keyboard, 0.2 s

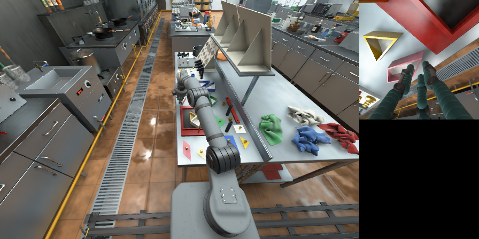R 2 659 803, -6 92 38, -11 37 -92, 25. Base. Camera 1511, 0 75 66, 100 0 0

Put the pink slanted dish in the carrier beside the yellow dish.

> f1 w1
